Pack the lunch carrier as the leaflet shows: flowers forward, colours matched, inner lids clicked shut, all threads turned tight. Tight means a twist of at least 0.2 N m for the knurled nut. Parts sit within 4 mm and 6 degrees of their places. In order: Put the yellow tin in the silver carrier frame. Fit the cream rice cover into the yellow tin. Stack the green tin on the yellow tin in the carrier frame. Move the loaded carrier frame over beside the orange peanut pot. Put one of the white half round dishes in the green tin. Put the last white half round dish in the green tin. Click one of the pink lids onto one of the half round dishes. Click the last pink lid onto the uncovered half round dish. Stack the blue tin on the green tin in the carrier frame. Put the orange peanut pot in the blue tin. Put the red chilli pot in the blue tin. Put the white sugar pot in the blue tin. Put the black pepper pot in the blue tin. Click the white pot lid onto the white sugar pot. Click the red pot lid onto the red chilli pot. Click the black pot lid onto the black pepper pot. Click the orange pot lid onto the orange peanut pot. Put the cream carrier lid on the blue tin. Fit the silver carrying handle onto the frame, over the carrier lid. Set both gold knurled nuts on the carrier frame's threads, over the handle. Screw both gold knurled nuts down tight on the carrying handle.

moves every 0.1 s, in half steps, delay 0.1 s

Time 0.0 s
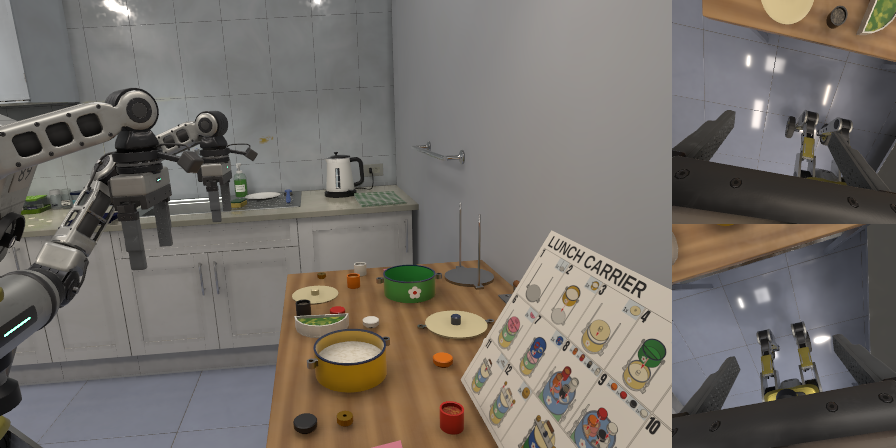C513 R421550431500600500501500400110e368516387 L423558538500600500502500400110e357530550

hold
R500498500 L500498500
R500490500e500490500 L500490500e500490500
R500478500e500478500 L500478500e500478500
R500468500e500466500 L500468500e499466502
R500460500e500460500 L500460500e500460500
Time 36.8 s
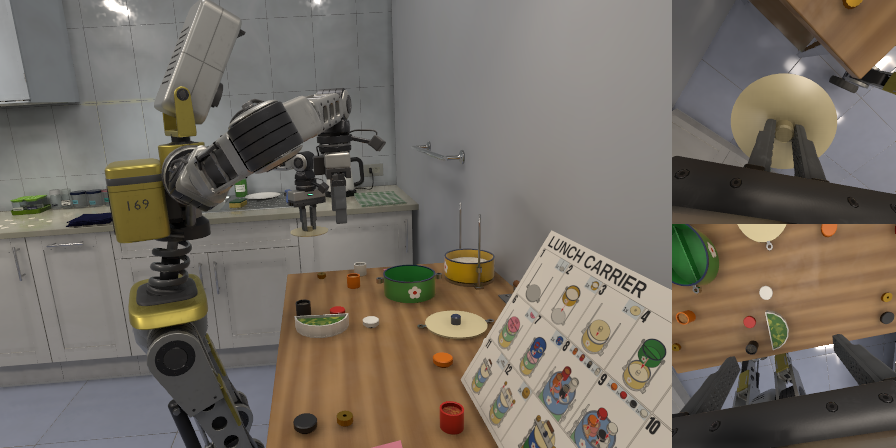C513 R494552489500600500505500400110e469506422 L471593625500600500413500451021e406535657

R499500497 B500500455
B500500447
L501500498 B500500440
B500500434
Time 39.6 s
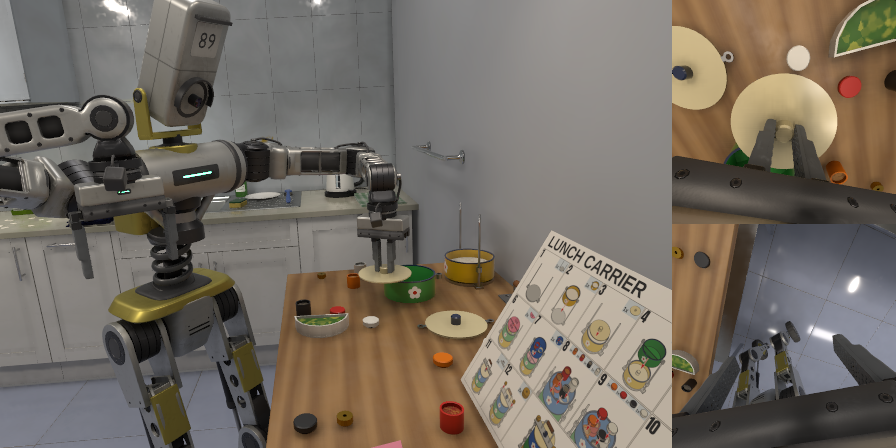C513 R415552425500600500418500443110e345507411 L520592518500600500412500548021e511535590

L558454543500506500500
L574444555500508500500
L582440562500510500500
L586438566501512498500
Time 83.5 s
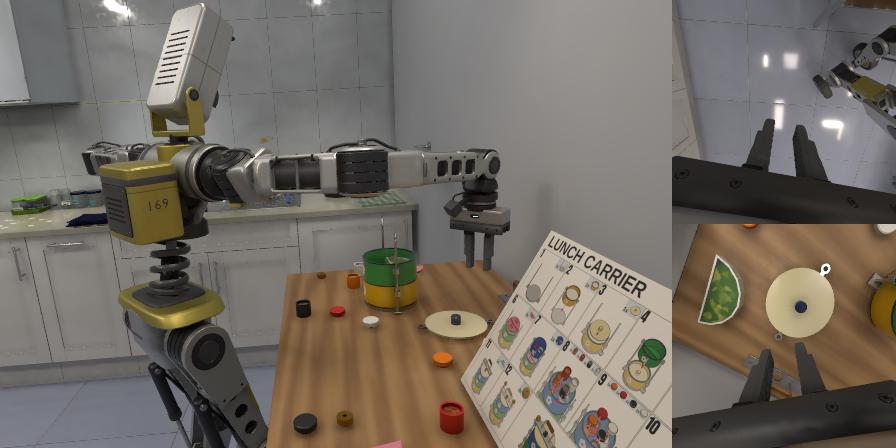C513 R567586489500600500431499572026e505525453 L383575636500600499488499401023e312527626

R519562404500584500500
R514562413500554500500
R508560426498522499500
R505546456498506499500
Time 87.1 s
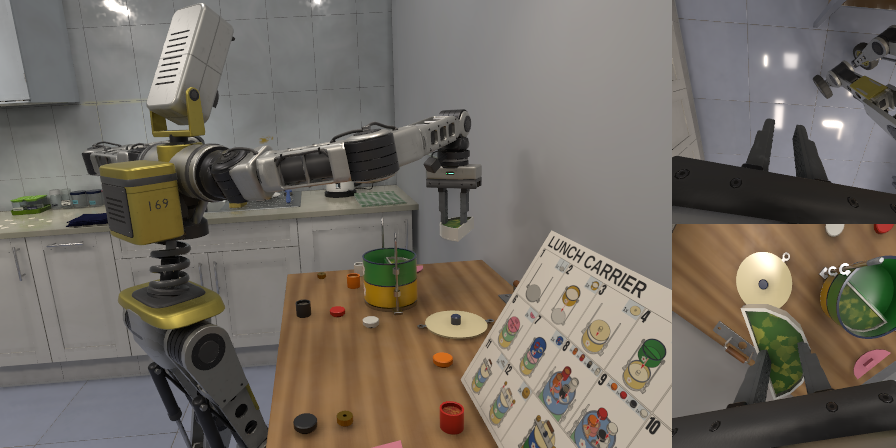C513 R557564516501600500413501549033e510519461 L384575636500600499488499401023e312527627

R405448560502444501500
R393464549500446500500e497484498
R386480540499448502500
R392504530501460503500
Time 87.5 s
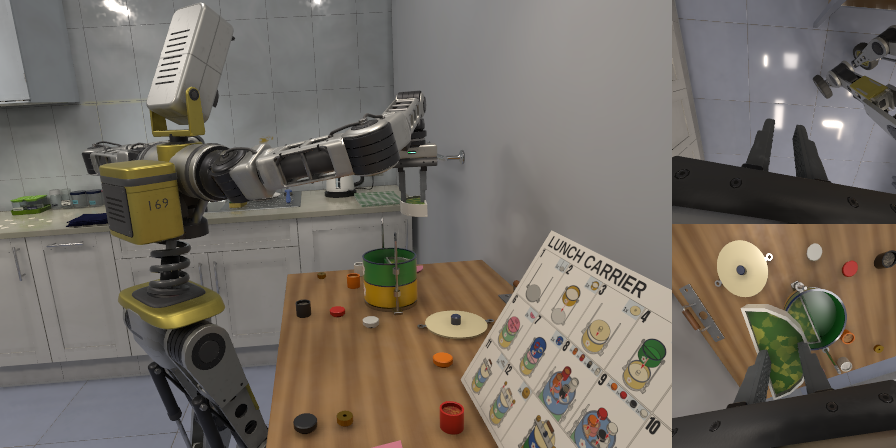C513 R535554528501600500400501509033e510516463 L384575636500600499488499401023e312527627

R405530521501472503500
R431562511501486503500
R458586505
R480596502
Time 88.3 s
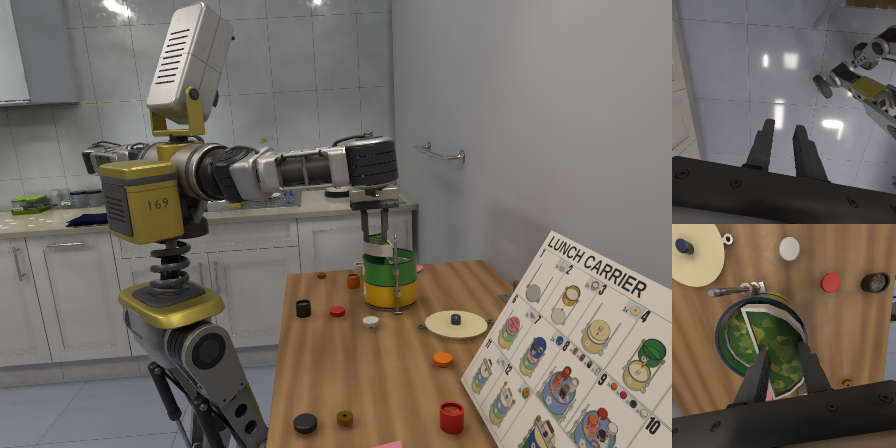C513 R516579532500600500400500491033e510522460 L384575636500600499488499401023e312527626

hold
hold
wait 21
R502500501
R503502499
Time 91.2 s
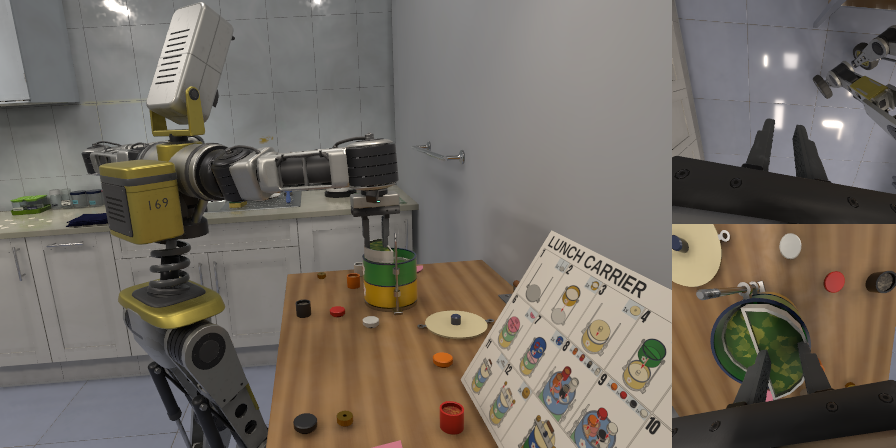C513 R516582532500600500400500491033e510523460 L383575636500600499488499401023e312527626

R500512500
R500510500e499494497
hold
hold
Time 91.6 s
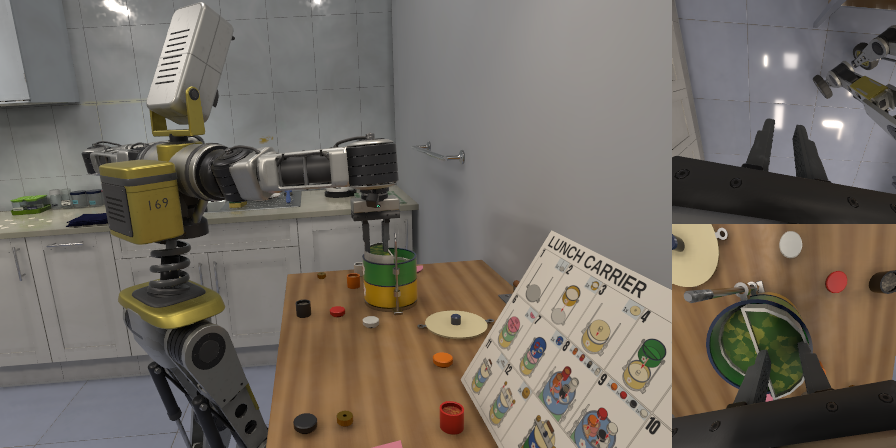C513 R516585532500600500400500491033e510523461 L383575636500600499488499401023e312527626

hold
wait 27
R500508500
R500520500
R500534500
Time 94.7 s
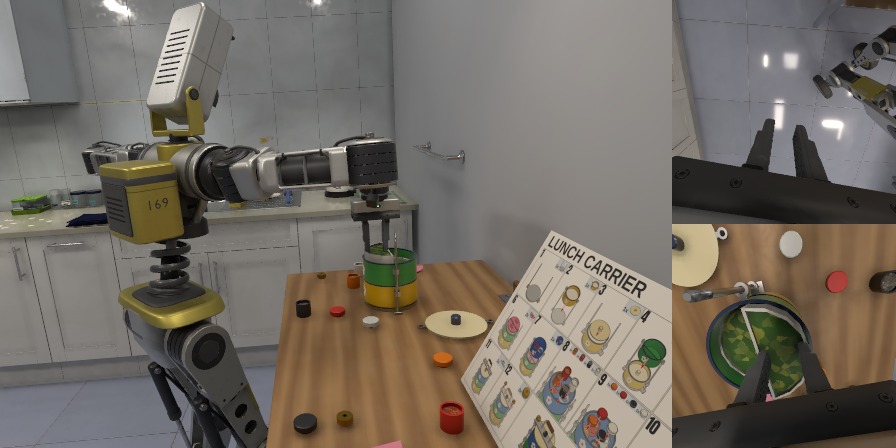C513 R516586532500600500400500491033e510523461 L383575636500600499488499401023e312527626

R500542500
R500536500
R500524500
R500512500
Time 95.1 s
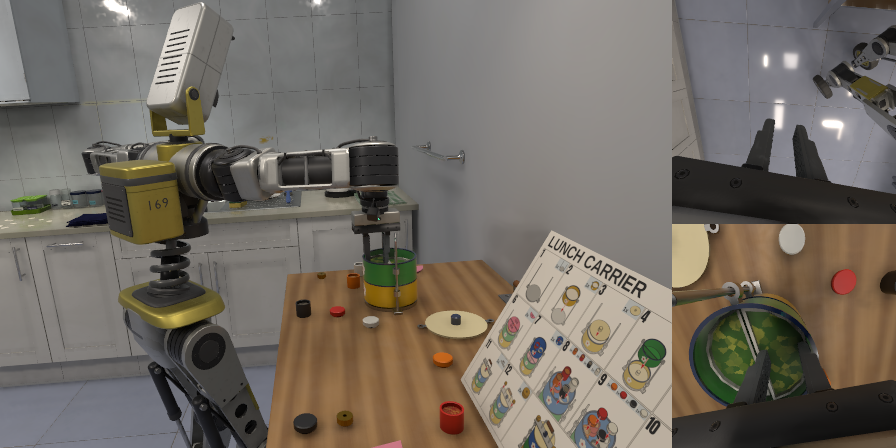C513 R516594532500600500400500491033e510524462 L384575636500600499488499401023e312527626

R500504500500500500490
R500502500
R500502500500500500497
hold
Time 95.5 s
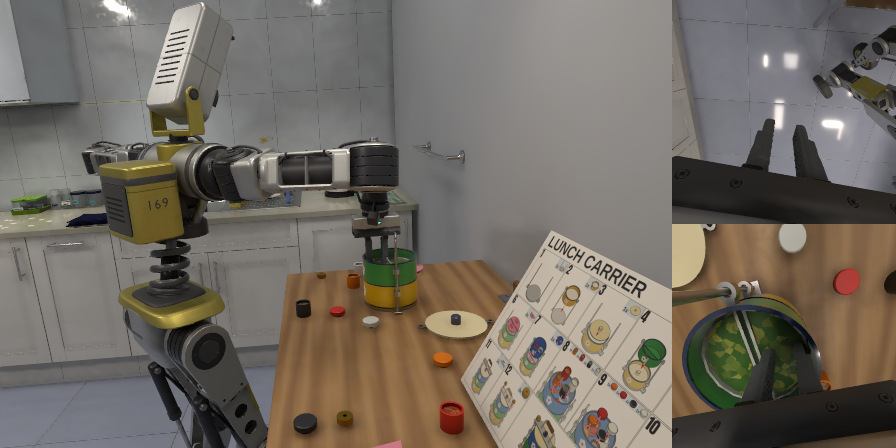C513 R516595532500600500400500491022e511525462 L383575636500600499488499401023e312527626

R498498499
R498486499
R500472500
R500452500
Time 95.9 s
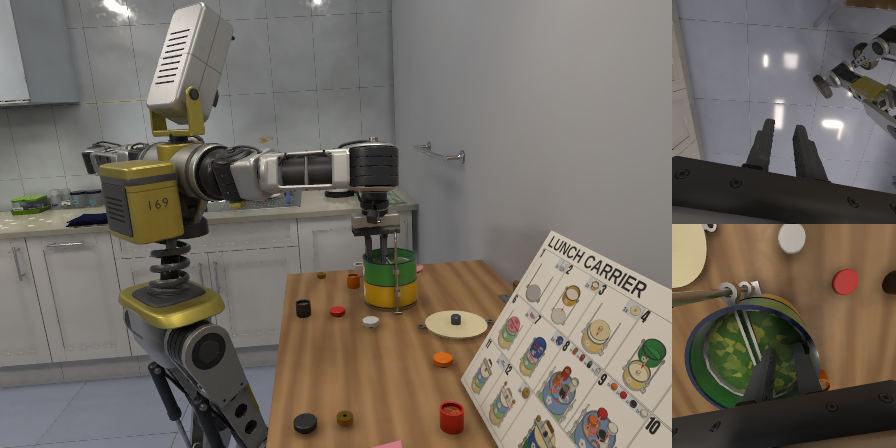C513 R516593532500600500400500491022e510524462 L383575636500600499488499401023e312527626

R497438505
R488442521500490500500
R477454544500478500503
R464474574500460500500e527464576
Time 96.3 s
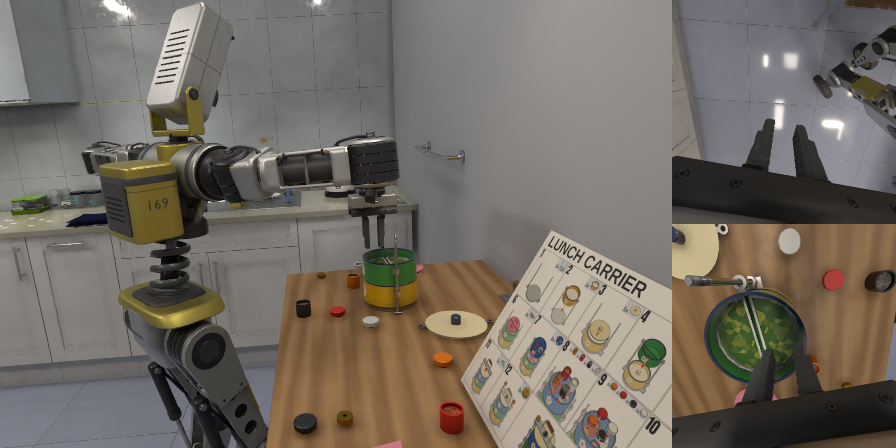C513 R513580537500600500401500483025e512521465 L383575636500600500488500401023e312527626

R460492597500440500500
R469508609500426500500
R483524613500418500503
R510538606500412500500
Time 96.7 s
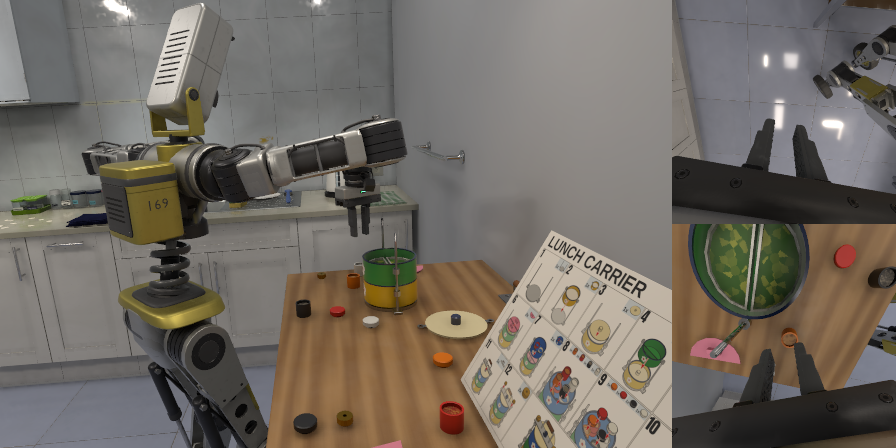C513 R507580556500600500418500443028e517516482 L383575636500600500488500401023e312527627

R537548596502410501500e505518591
R563554578502414501500e501528574
R584558563503420499504e498532563
R598560546503426499500e497540549
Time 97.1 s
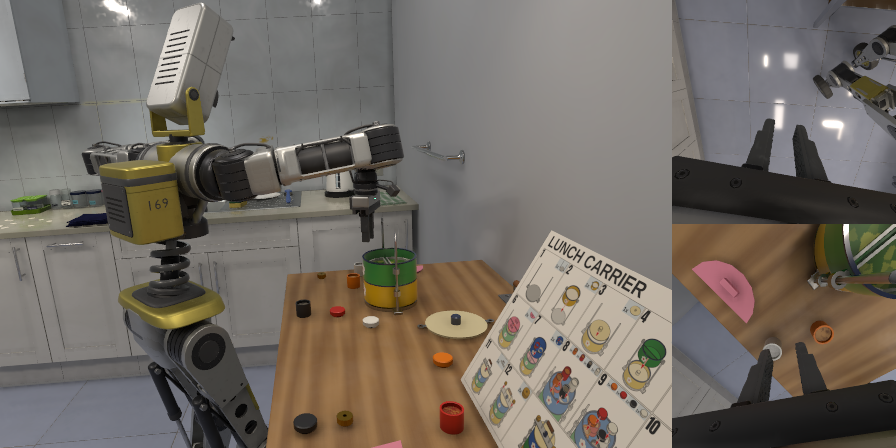C513 R516591576499600499470499405032e518519504 L383575636500600500488500401023e312527627

R604560533501436498500
R593560519501458498500
R575556511501480498500
R546546504
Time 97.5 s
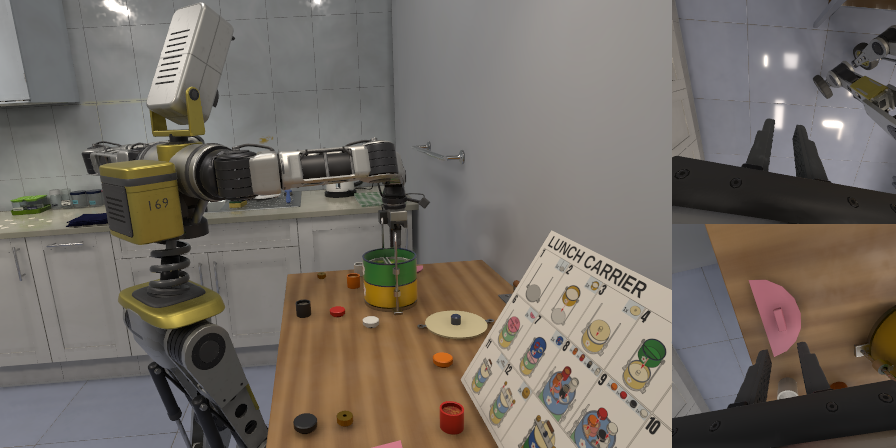C513 R536603583499600500509500400032e517528515 L384575636500600500488500401023e312527626

R523534500
R511518497
hold
hold
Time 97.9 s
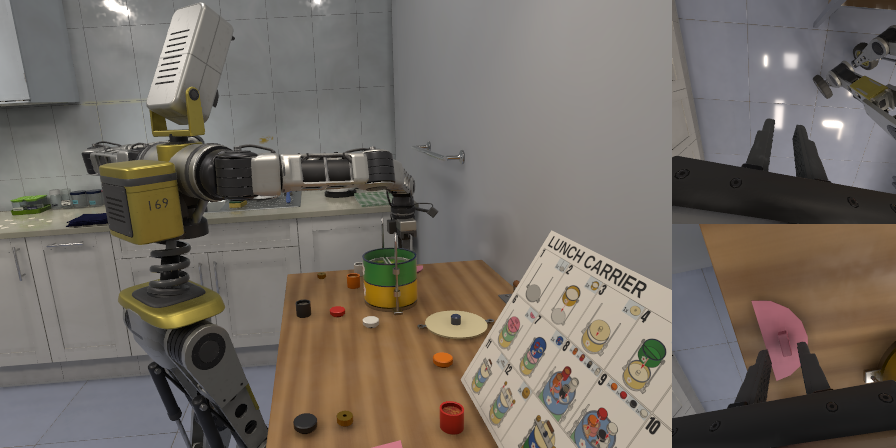C513 R540609583500600500510500401032e516533519 L383575636500600499488499401023e312527626

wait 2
R501504498
R504510498
R504520498
R501524498
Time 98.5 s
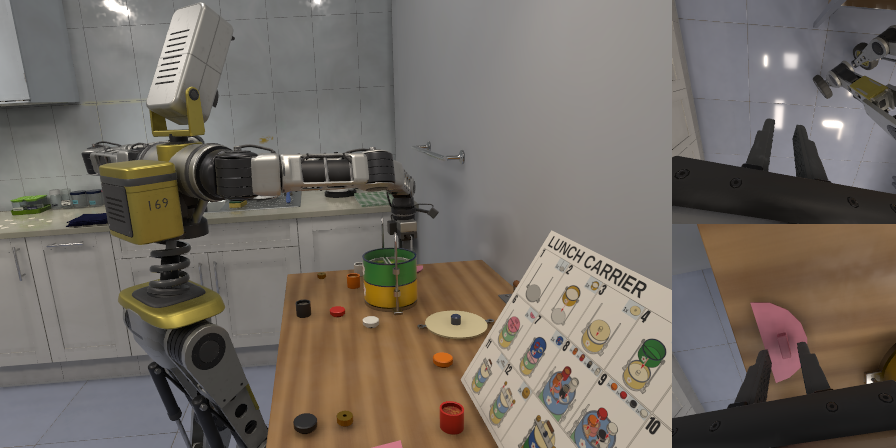C513 R541610583500600500510500401032e516534518 L383575636500600499488499401023e312527626

R498522499
R500518500500500500489
hold
R500506500500500500476
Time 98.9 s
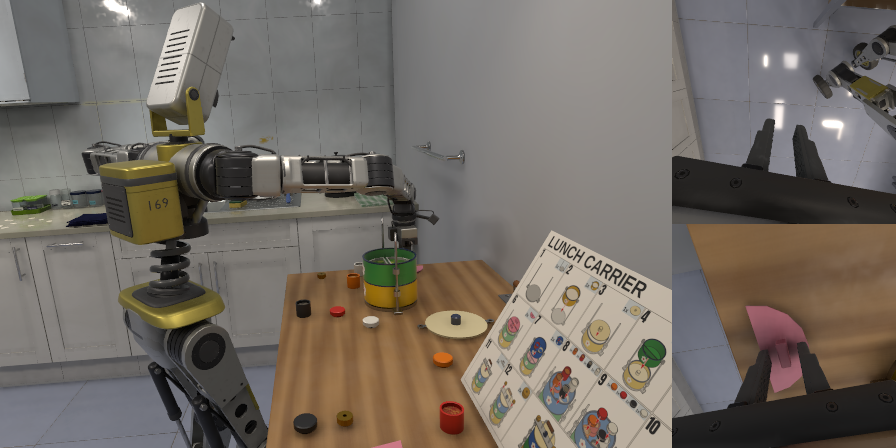C513 R541615583500600500510500401024e515536519 L383575636500600499488499401023e312527626

hold
hold
hold
R500500500
R500488500
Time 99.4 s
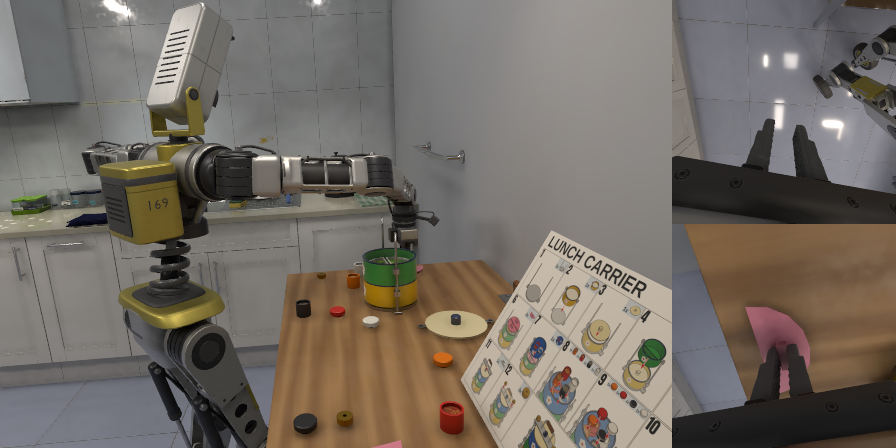C513 R541615583500600500510500401011e515536519 L383575636500600499488500401023e312527626

R497472501
R488448505500506500500
R476430509500514500500
R452420518500528500500
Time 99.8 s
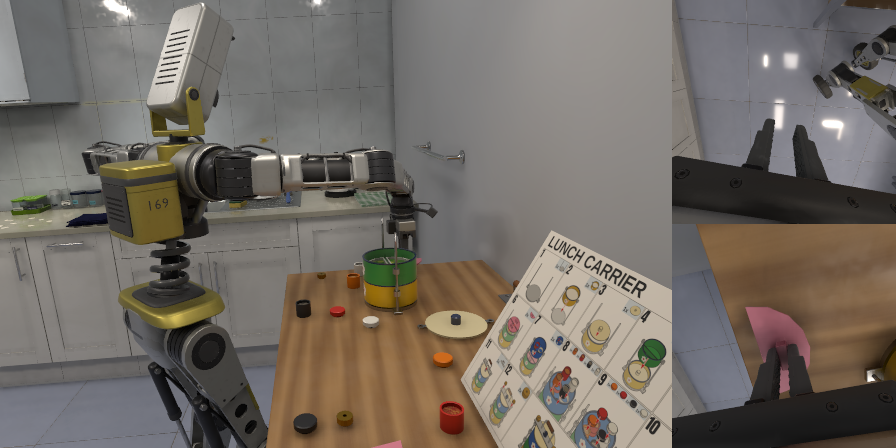C513 R539607583500600500507500400011e516533518 L384575636500600499488499401023e312527627

R428414528499542502500
R415414531499550502500e494446510
R411418534500554500500e490448517
R407422536500556500500e485450526
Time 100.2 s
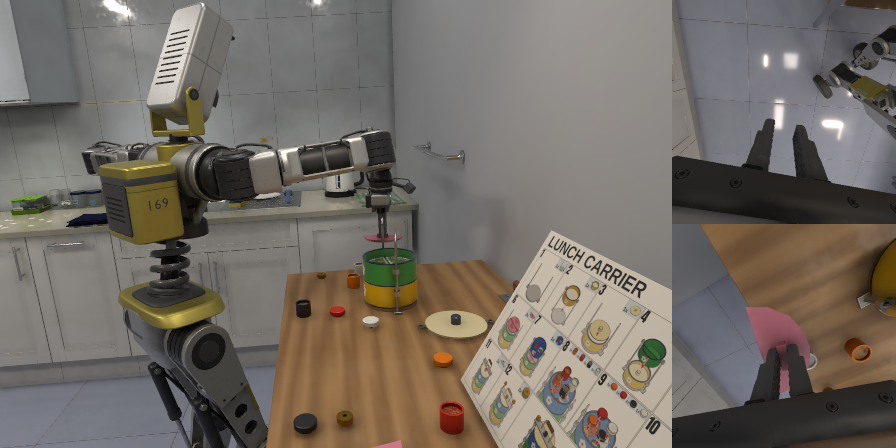C513 R521587590500600500470500405011e515520519 L383575636500600499488499401023e312527627

R404424537499556502500
R403426536499558502500
R405428535500558500500
R414436533500552500500
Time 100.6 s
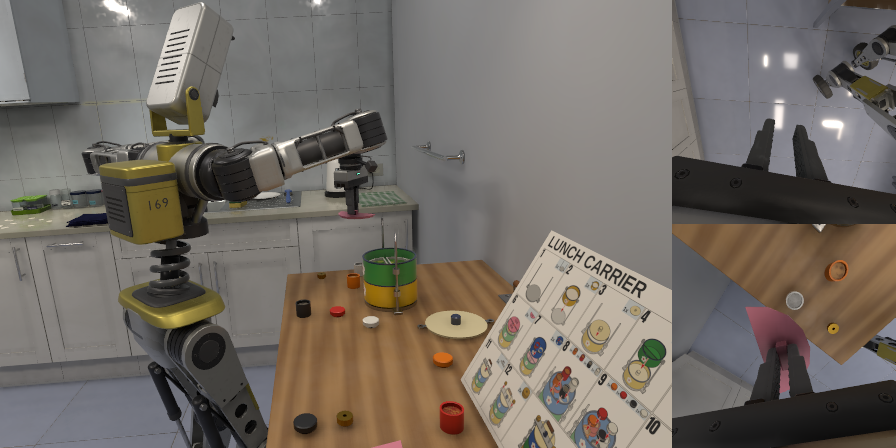C513 R500570598500600500433500426011e510510527 L383575636500600499488499401023e312527627

R426446528500542500500
R448462521502524501500
R470478512
R485490505499502502500
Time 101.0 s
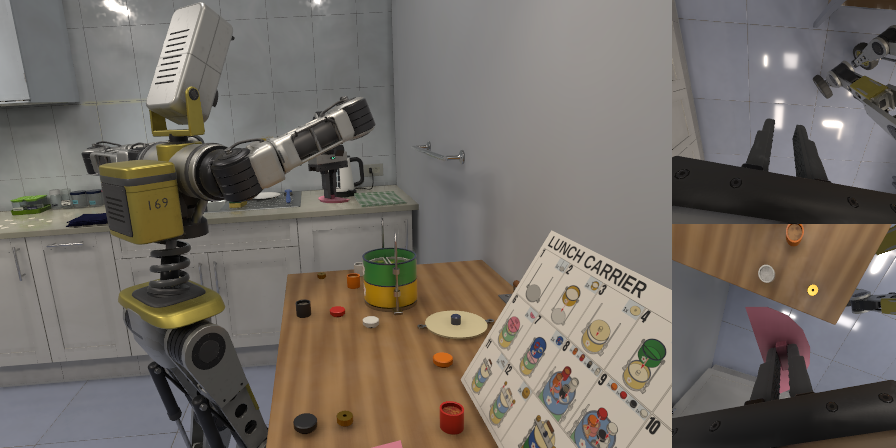C513 R489562602500600500420501440011e506505532 L383575636500600499488499401023e312527627

hold
hold
hold
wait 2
B496500500
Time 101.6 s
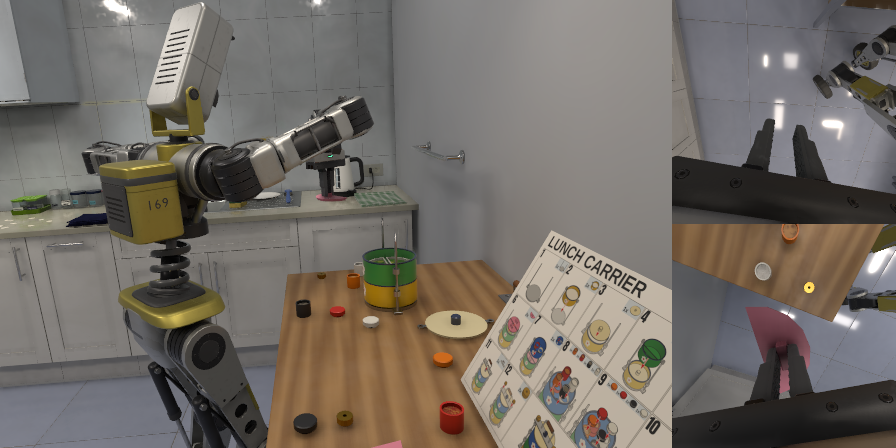C513 R487561603500600500420500440011e505504533 L383575636500600499488499401023e312527626

B486500501
B471500501
B457500502
B447500502
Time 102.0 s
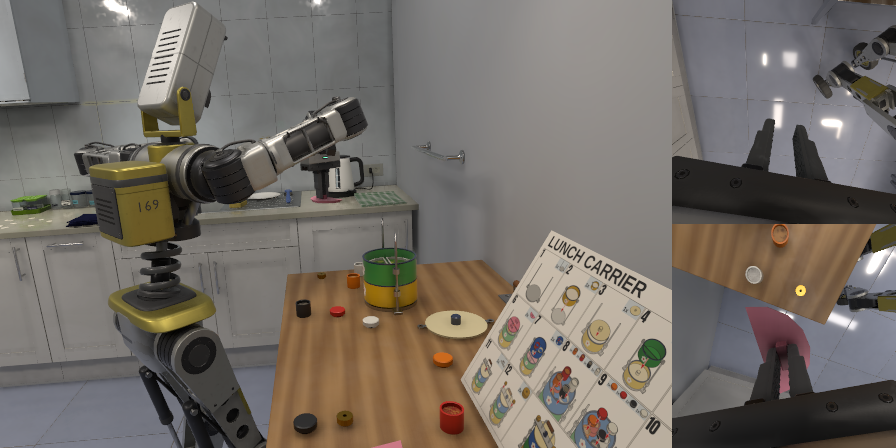C513 R482562598499600499420499440011e501504529 L377576630500600499489499401023e308527622

B443500503
B443500503
B448500502
B457500502
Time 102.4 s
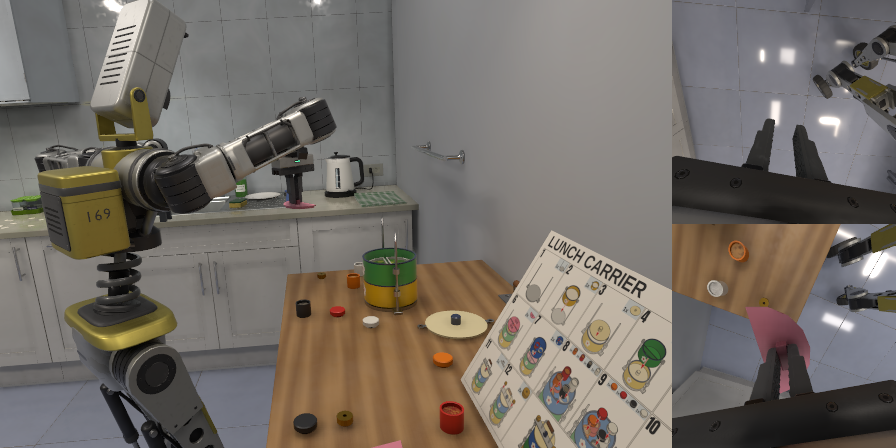C513 R461561579500600500420500440011e479504509 L356575611500600500489500401023e285527601

B469500502
B484500501
B498500496
B509500485
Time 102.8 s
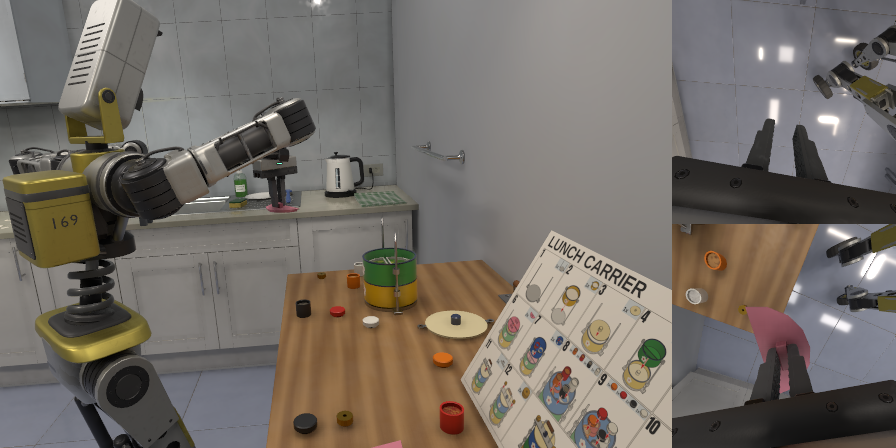C513 R454561573500600500420500440011e473504503 L350575605501600500489500401023e279527595

B515499471
R503500499 B520499458
L503500499 B525499447
R503500499 B529498438
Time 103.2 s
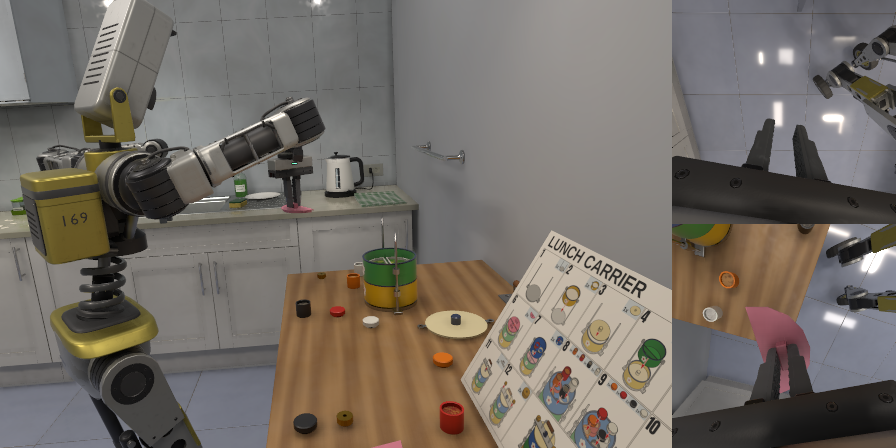C513 R467561568500600500415500448011e477504499 L366575610500600500480500402023e291527605

B532498431
L503500499 B534498427
B534498427
B533497429
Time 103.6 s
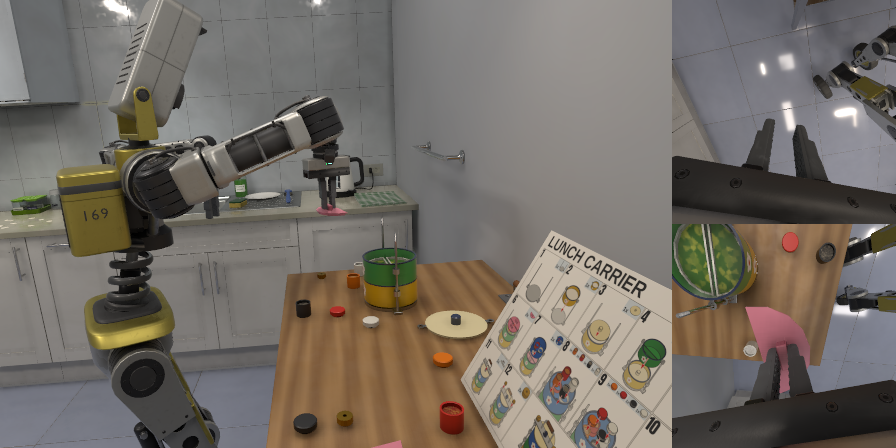C513 R494561552500600500405500469011e488504480 L406576617500600499457499410023e336527631

B531498434
B527498442
B522499453
B517499465
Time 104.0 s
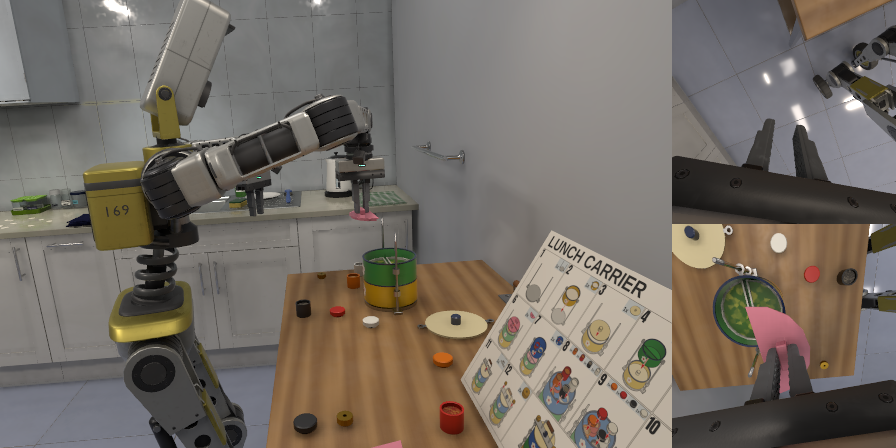C513 R510561538499600500401499485011e492504469 L434576616500600499443499418023e363527640

L497498501 B510500478
hold
R496498502 L495500501
hold
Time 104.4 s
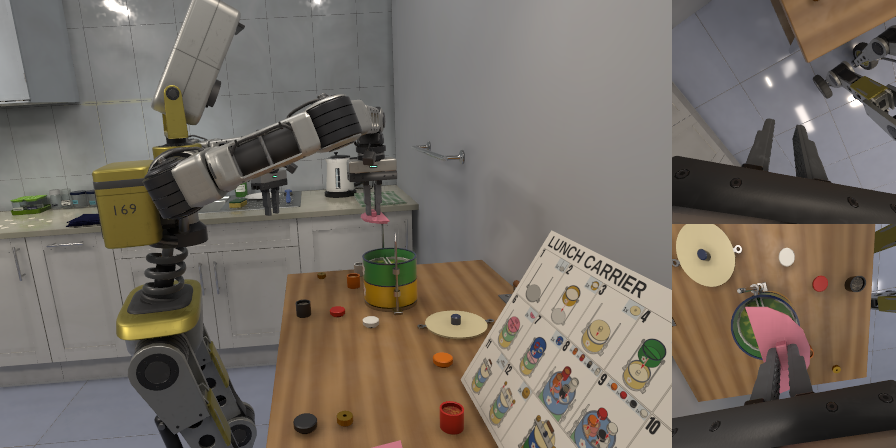C513 R515561532499600500400499491011e493504463 L443575614500600499439499421023e377527643

L500500500
hold
hold
hold
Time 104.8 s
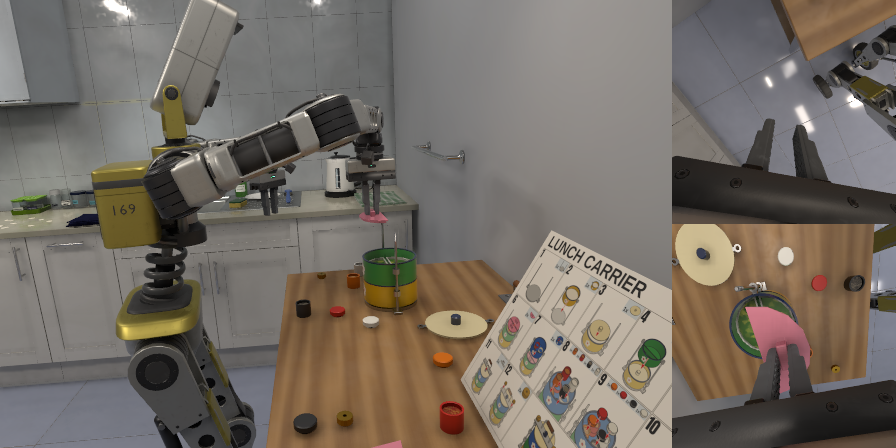C513 R514561532500600500400500490011e493504464 L442575614500600499439499421023e376527643

R500510500
R503526499
R505550499
R507568500
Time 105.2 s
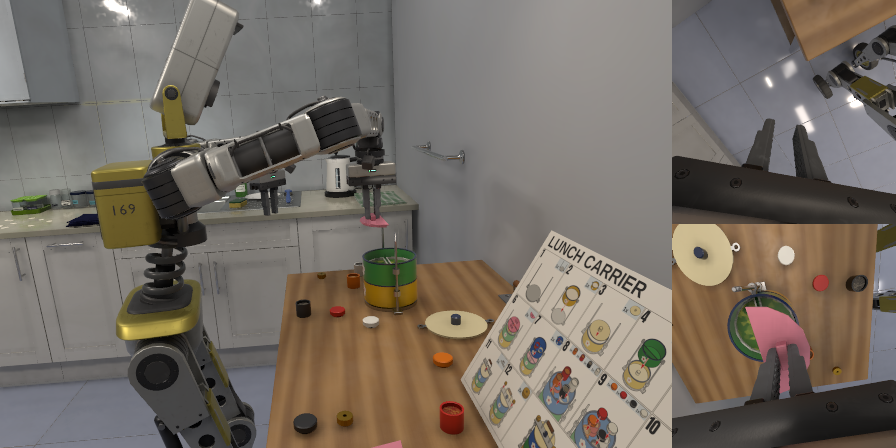C513 R514565532500600500400500491011e493506464 L442575614500600499439499421023e376527643

R507576500
R507574500
R504554500
R503532499
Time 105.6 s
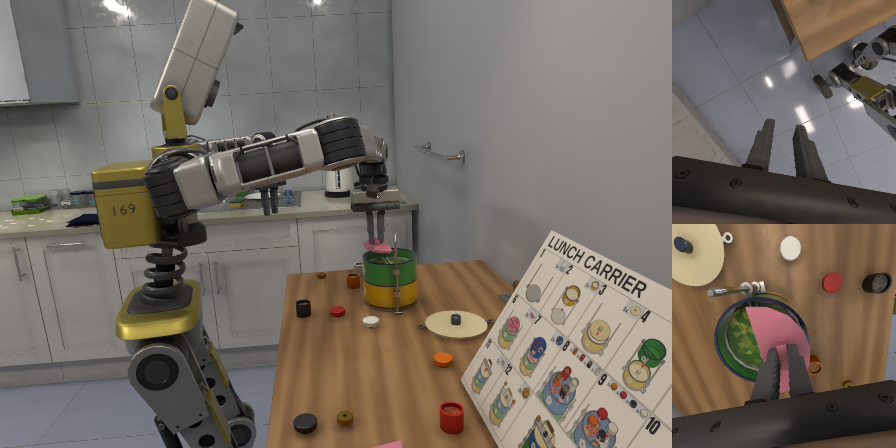C513 R516581532499600499400499491011e496513464 L442575614500600499439499421023e376527643

R502514501
hold
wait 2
R499500497
R499502497500502500500
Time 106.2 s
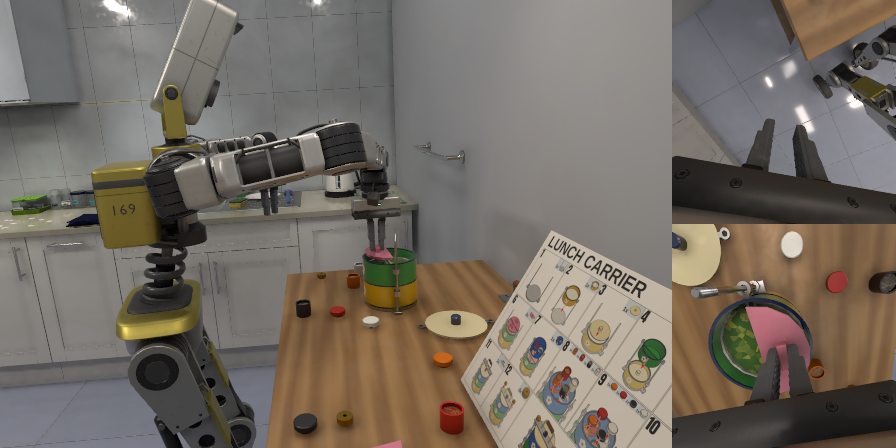C513 R516584532500600500400500491011e496516465 L442575614500600499439499421023e376527643

R501504498
R500508500
R500510500
R500512500
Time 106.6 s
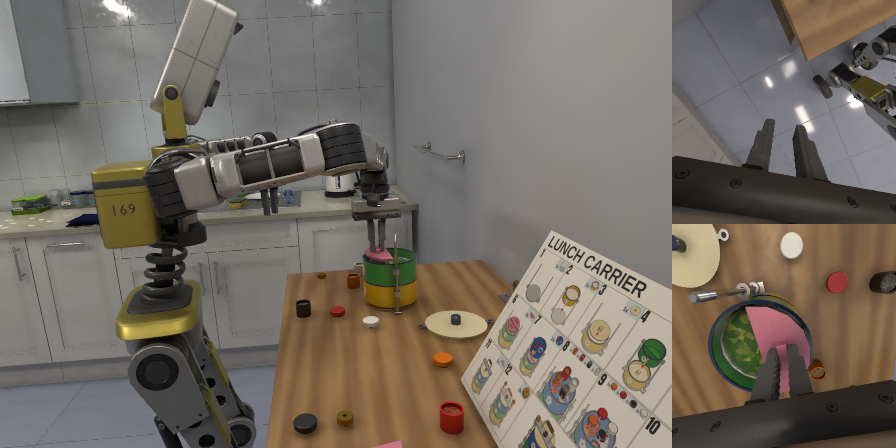C513 R516585532500600500400500491011e496516464 L442575614500600499439499421023e376527643

R500510500
R500510500
R500510500
R500512500
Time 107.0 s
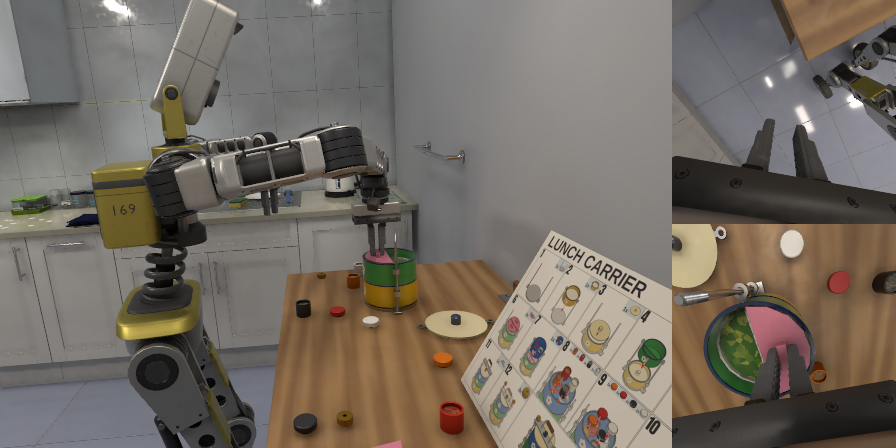C513 R516587532500600500400500491011e496517464 L442575614500600499439499421023e376527643

R500510500
R500510500
R500510500
R500512500
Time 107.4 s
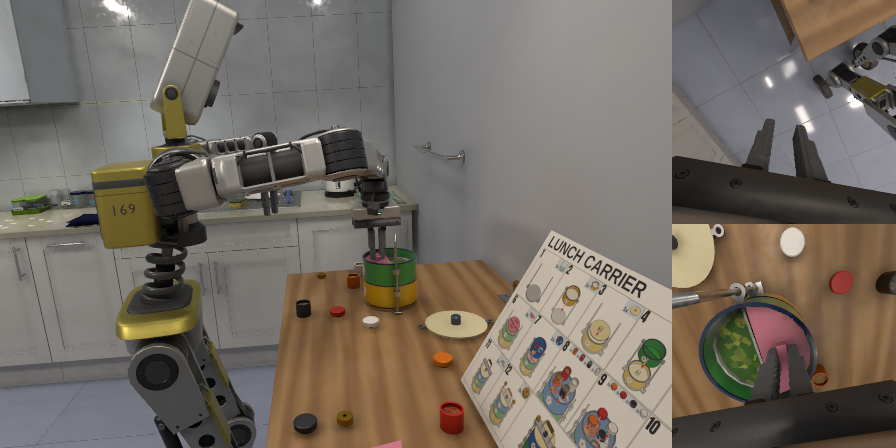C513 R516590532500600500400500491011e496519465 L442575614500600499439499421023e376527643

R500512500
R500510500
R500510500
R500512500
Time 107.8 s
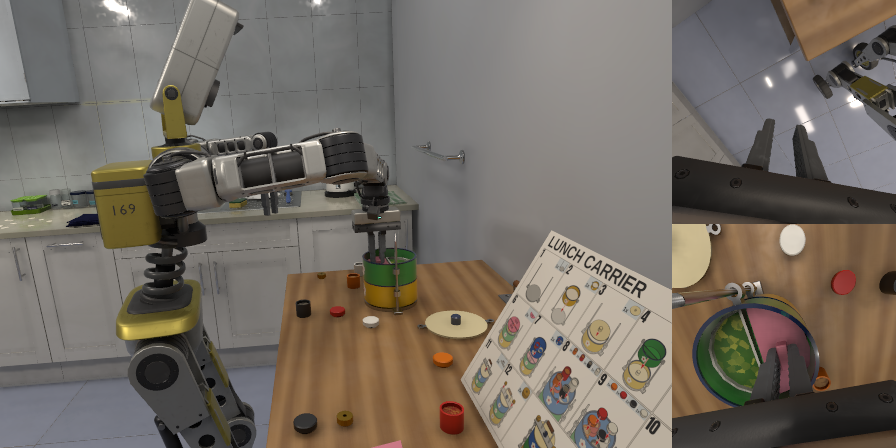C513 R516592532500600500400500491011e497520465 L442575614500600499439499421023e376527643

R500500500
hold
hold
hold
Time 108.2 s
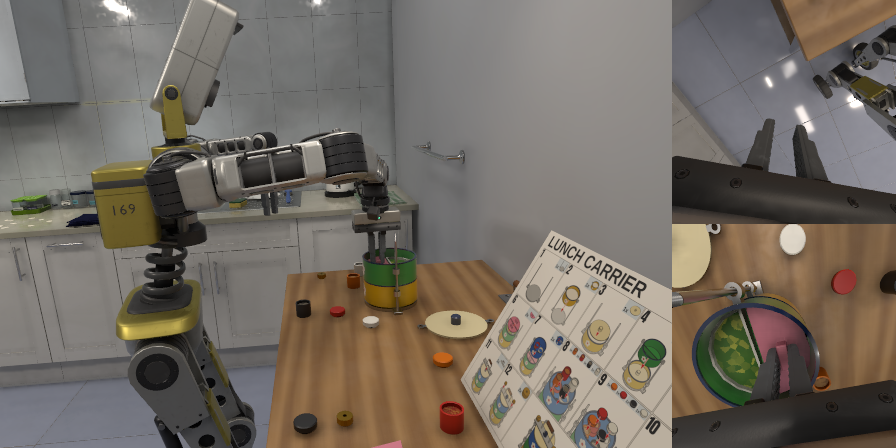C513 R516592532500600500400500491011e497520465 L442576615500600499439499421023e376527643

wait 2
R498510499
R498520499
R498526499
R498532499
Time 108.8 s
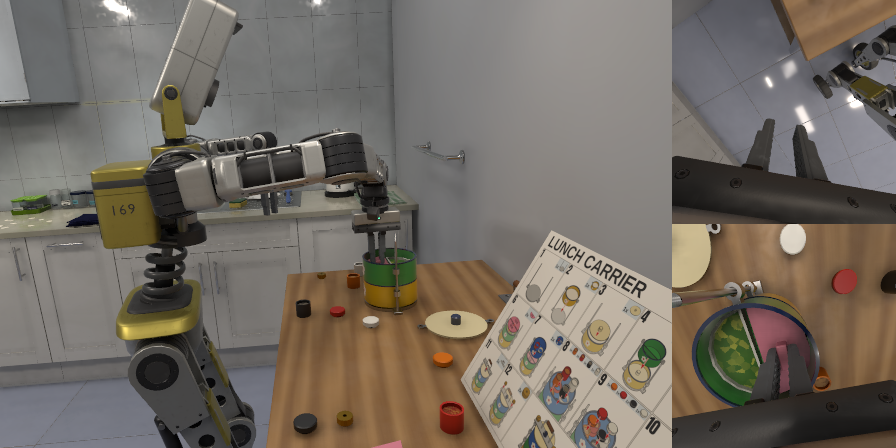C513 R516592532500600500400500491011e497520465 L442575614500600499439500421023e376527643

R498532499
R498528499
R498518499
R498506499
